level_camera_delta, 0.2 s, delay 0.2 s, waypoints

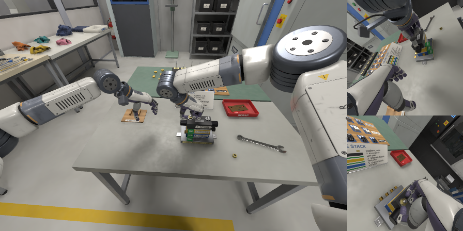R 79 414 427, 0 100 -1, 96 0 29, 16, tips 17 25 107, 18 69 108, 6 43 71, -10 40 62, -21 39 56. L -125 405 439, 0 100 0, -85 0 -53, 71, tips 15 -4 125, 21 -89 126, 4 -89 126, -12 -90 122, -28 -92 108. Base. Head -2 43. Camera 534, 0 68 73, 100 0 0

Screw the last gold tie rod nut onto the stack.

R502479499500500500499t500499501i500501500m500500502r500500503l500501501 L500500500500501500501t500500500i500500500m500500500r500500500l500500500 B500500500
